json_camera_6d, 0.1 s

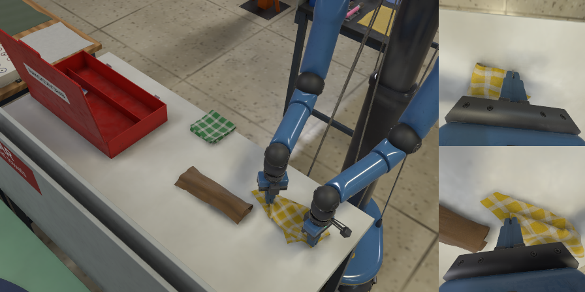R 172 182 1596, -3 69 72, 100 -4 8, 2. L 301 307 1497, -4 70 72, -74 46 -48, 2. Base. Camera 1305, 3 -69 -72
{"right": {"position": [0.172, 0.182, 1.596], "rotation": [-0.084, -0.722, 0.686, 0.996, -0.038, 0.081], "gripper": 0.002}, "left": {"position": [0.301, 0.307, 1.497], "rotation": [0.666, 0.550, -0.504, -0.745, 0.459, -0.484], "gripper": 0.002}, "base": [0.000, 0.000, 0.000]}

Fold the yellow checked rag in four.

{"right": {"position": [0.177, 0.165, 1.580], "rotation": [-0.102, -0.720, 0.687, 0.994, -0.039, 0.107], "gripper": 0.000}, "left": {"position": [0.308, 0.288, 1.481], "rotation": [0.673, 0.547, -0.498, -0.737, 0.446, -0.508], "gripper": 0.000}, "base": [0.000, 0.000, 0.000]}
